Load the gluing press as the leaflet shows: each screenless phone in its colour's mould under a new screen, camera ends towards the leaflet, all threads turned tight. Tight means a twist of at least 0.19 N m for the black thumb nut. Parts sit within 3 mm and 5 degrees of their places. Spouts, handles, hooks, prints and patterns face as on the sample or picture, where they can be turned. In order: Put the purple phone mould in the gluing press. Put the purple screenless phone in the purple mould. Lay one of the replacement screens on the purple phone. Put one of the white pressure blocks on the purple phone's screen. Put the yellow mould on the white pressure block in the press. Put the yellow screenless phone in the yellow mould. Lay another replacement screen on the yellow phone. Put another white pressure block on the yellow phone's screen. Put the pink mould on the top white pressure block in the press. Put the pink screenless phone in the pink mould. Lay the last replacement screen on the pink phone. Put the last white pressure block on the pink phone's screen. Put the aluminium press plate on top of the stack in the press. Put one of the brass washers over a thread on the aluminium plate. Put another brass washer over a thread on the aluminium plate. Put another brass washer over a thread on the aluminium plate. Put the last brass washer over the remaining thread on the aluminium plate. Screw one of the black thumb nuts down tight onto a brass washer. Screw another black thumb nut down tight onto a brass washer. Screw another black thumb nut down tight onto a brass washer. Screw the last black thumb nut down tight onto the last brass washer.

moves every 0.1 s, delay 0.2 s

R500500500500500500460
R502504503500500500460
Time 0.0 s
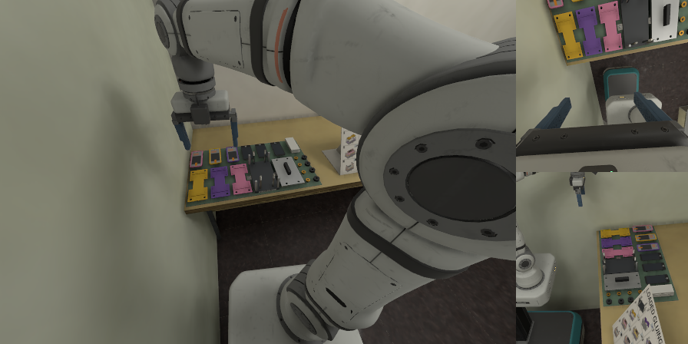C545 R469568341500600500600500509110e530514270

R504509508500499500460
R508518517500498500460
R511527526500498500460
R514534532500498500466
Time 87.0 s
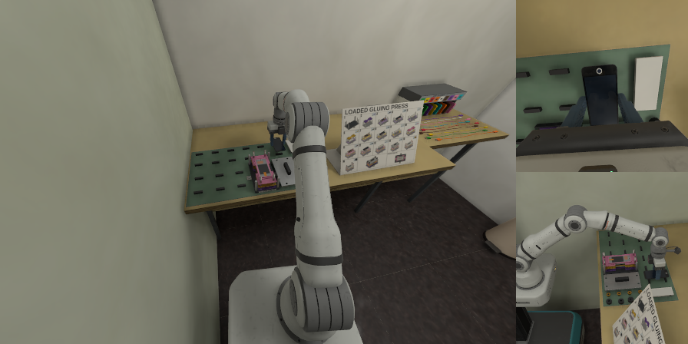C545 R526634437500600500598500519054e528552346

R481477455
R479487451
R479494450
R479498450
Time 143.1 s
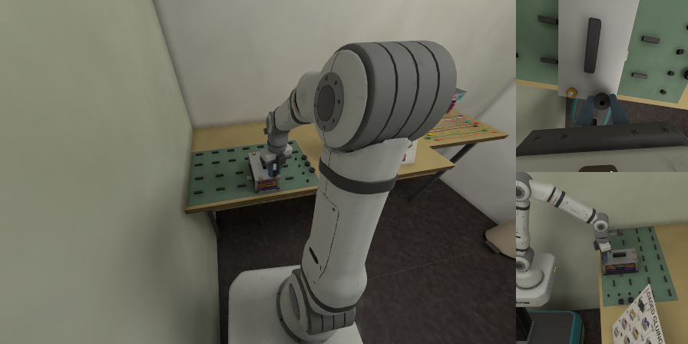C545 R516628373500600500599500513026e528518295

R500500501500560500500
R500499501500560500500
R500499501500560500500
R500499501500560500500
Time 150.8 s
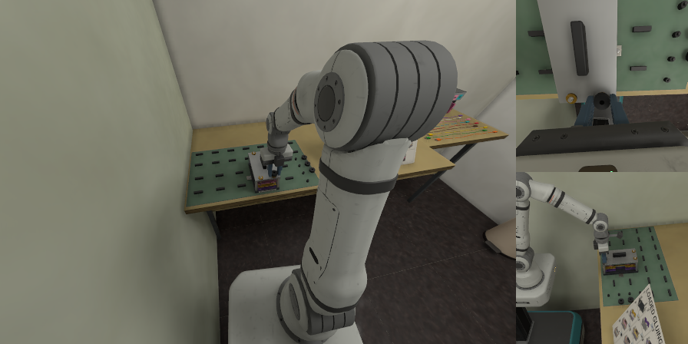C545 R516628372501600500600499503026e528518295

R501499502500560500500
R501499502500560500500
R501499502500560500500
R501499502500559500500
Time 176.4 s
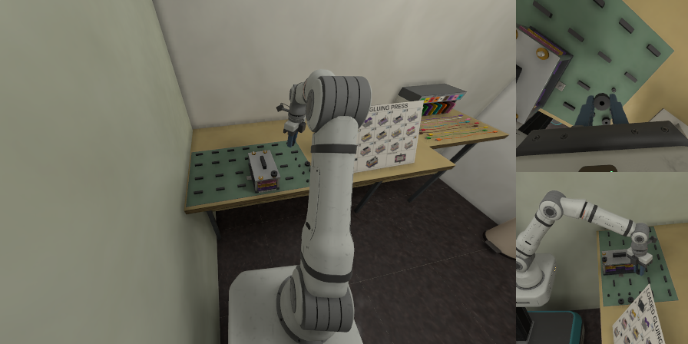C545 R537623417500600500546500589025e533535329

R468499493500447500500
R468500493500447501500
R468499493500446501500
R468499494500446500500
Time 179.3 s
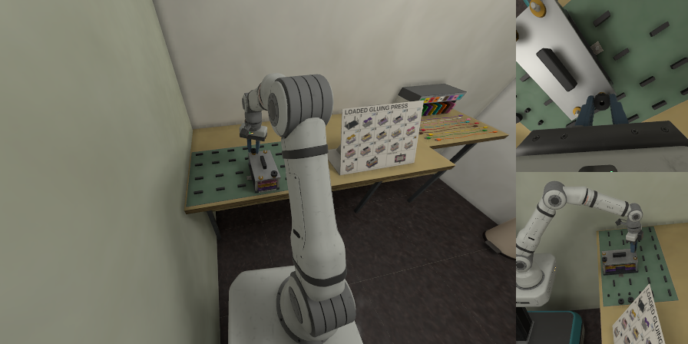C545 R495628409500600500413500549025e517534326

R501500501500561500500
R500500501500561500500
R500500501500560500500
R500500501500560500500
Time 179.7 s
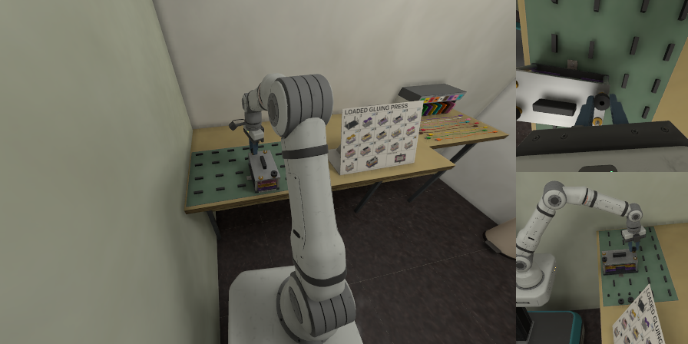C545 R495628409500600500477500597025e516534326

R500500501499561500500
R500500501499561500500
R500499501499560500500
R500499501500560500500
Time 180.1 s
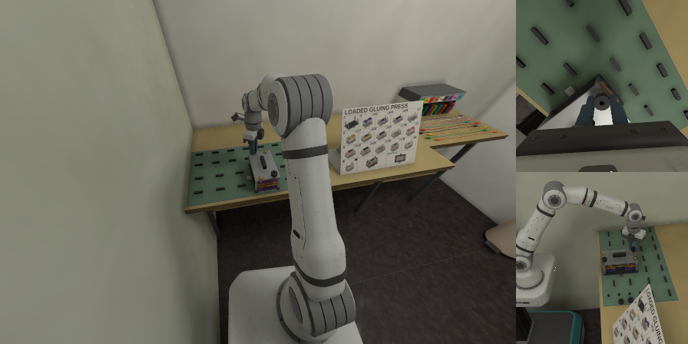C545 R495628409500600500565500576025e516534326

R500499501500561500500
R500499501500561501500
R500499501500560501500
R500499501500560500500
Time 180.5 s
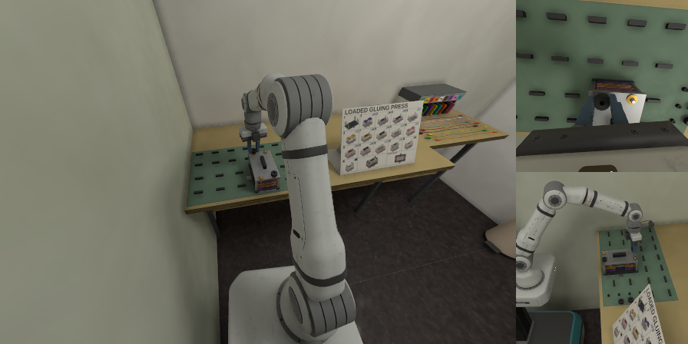C545 R495628409501600500599499513025e516534326

R500499501500561500500
R500499501500561500500
R500499501500561500500
R500499501501560500500
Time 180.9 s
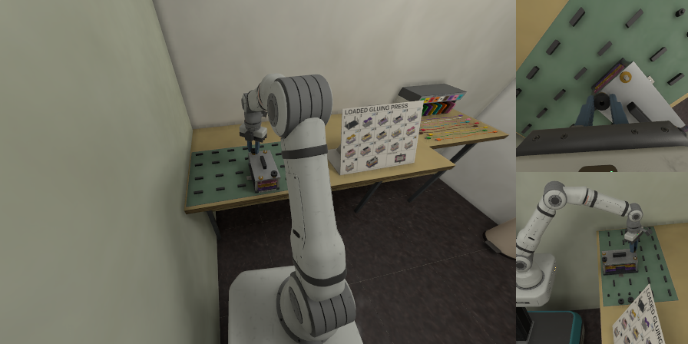C545 R495628409500600500577499436025e516534326

R500499501501560500500
R500499501500560500500
R500499501500561500500
R500499501501561500500
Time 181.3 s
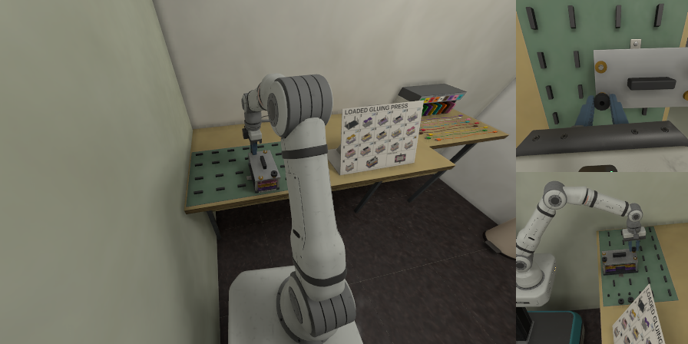C545 R495628409500600500504500400025e516534326

R500499501500560500500
R500499501500557500500
R500499501501544500500
R500499501500529500510
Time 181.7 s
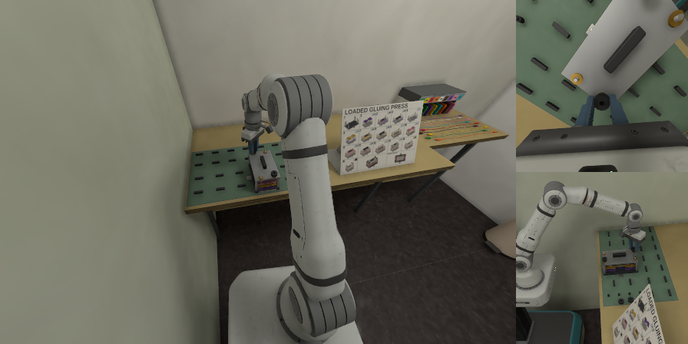C545 R495628409500600499429500430025e516534326

R500499501500514500507
hold
hold
hold
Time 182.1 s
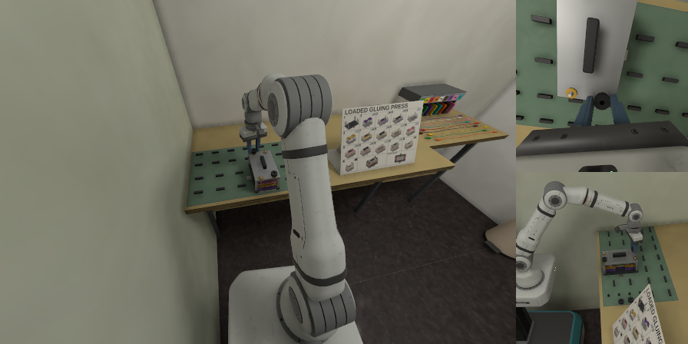C545 R495628410500600500408500460032e516534326

hold
R500500499500477500500
R501500499500454500500
R500500500500441500500
R500500500500440500500
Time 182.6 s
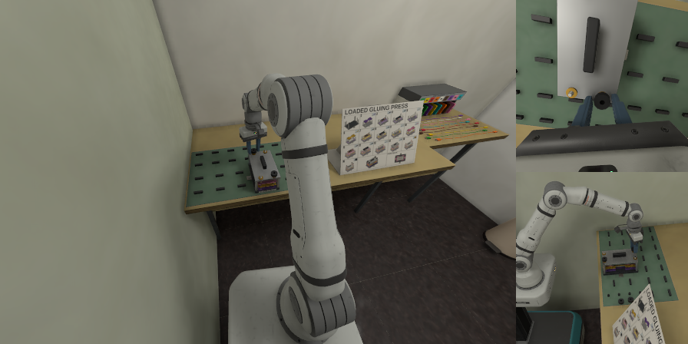C545 R495628409500600500425500434032e516534326

R500500500500440500500
R500500500500441500500
R500500500500441500500
R500500500500440500500
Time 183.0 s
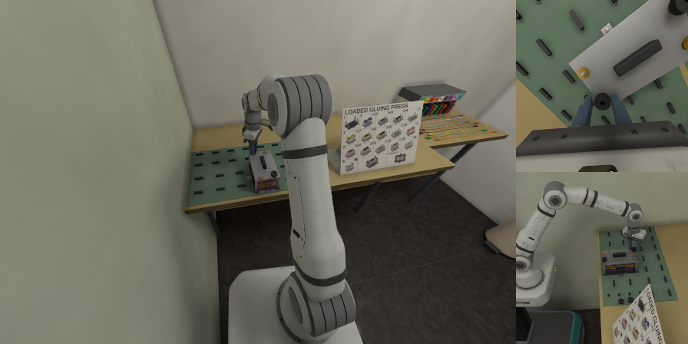C545 R495628409500600500487500401032e516534326

R500499500500440500500
R500499500500440500500
R500500500500440500500
R500500499500440500500
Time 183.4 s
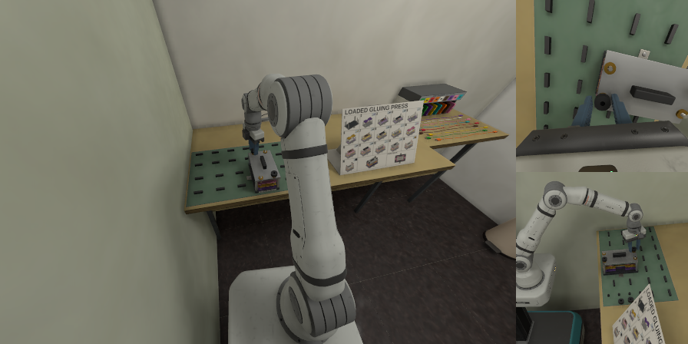C545 R495628410501600500565500424032e516534326

R500500499500440500500
R500499500500440500500
R500500500500440500500
R501500500500441500500
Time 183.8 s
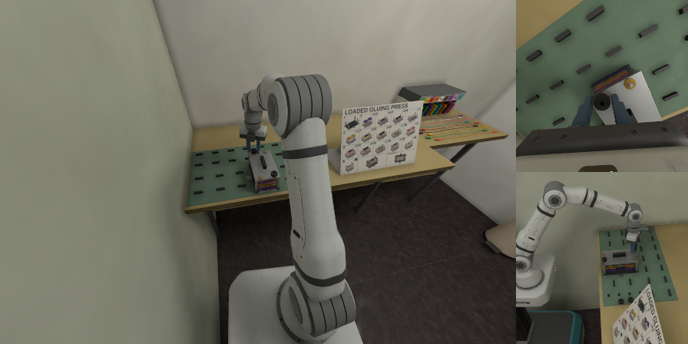C545 R495628409500600500600500497032e516534326

R501500500500441500500
R500499500500440500500
R500500500500440500500
R500500500500440500500
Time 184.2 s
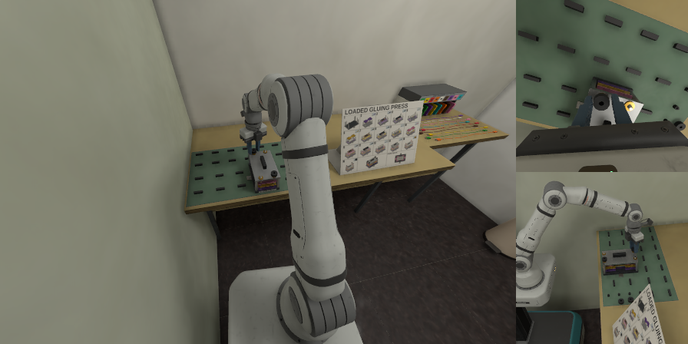C545 R495628409500600500570500572032e516534326

R500500500500440500500
R500500500500440500500
R500500499500440500500
R500499500501440500500
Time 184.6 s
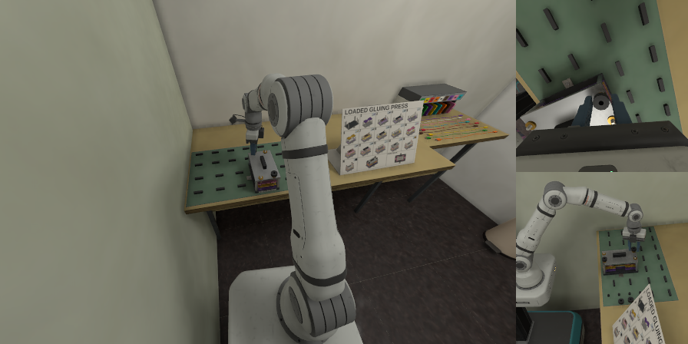C545 R495628409500600500483500599032e516534326

R500499500501441500500
R500500500500441500500
R500500500500440500500
R500500500500442500500
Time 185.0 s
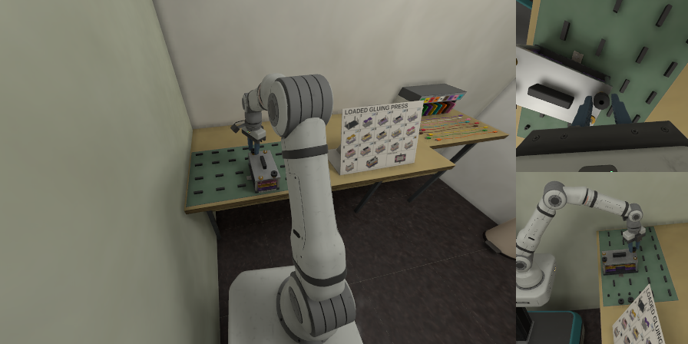C545 R495628410500600500422500562032e516534326

R500499499500456500500
R500500499500472500500
R500500500500487500500
hold
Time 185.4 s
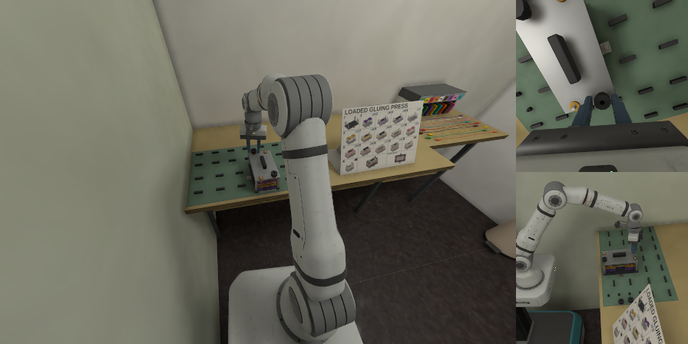C545 R495628409500600500400500497032e516534326

hold
R500500500500500500482
hold
hold
hold
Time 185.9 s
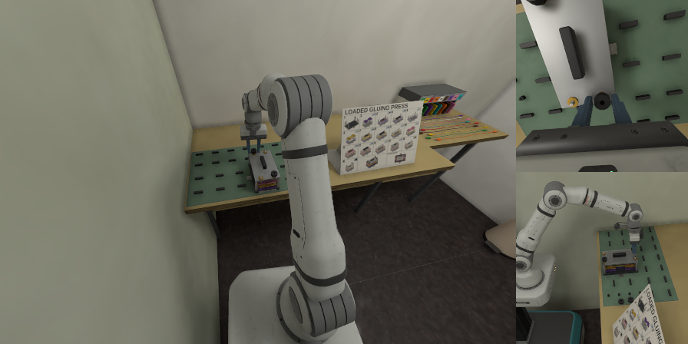C545 R495628409500600500401500490032e516534326

hold
hold
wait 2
R501500500500523500500
R501500500500547500500
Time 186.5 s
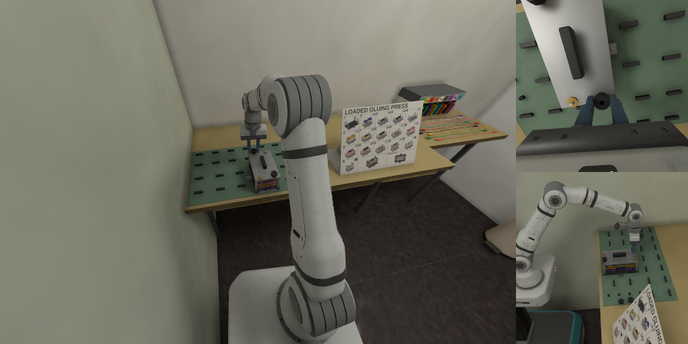C545 R495628409500600500401500490026e516534326

R500500500500559500500
R500500500500560500500
R500500500500560500500
R500500500500560500500
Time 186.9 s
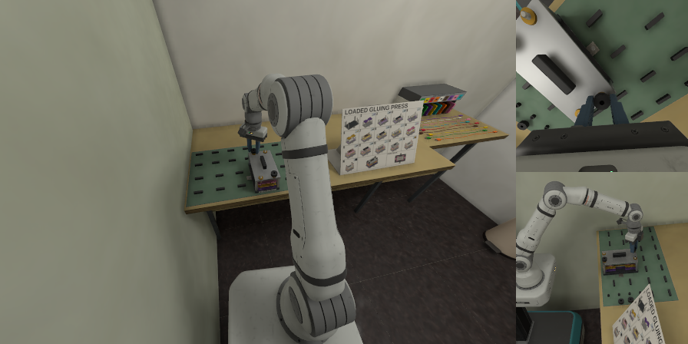C545 R495628409500600500418500558026e516534326

R500500500500559500500
R500500500500560500500
R500500500500560500500
R500500501500560500500
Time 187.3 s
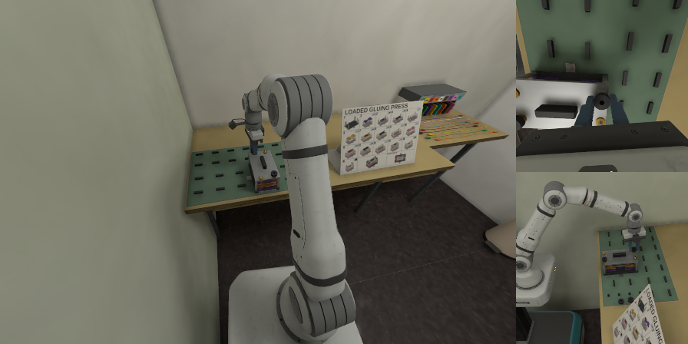C545 R495628409500600500488500599026e516534326

R500500501500560500500
R500500501500560500500
R500500501500560500500
R500500501500560500500
